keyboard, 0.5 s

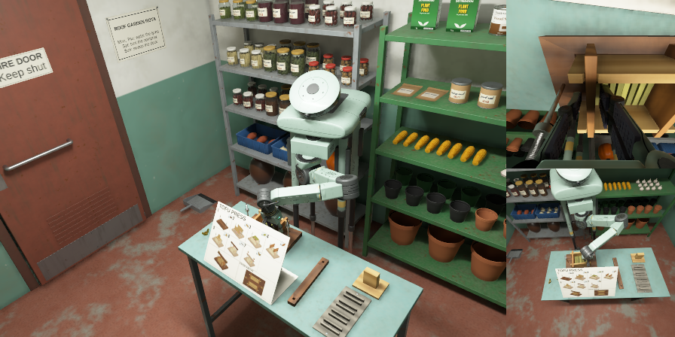R -2 1222 1389, 18 95 24, -80 0 61, 30. Base. Camera 2105, -5 53 85, 100 10 0

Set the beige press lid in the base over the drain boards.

> d9 r89 w4 k2 e1 j2
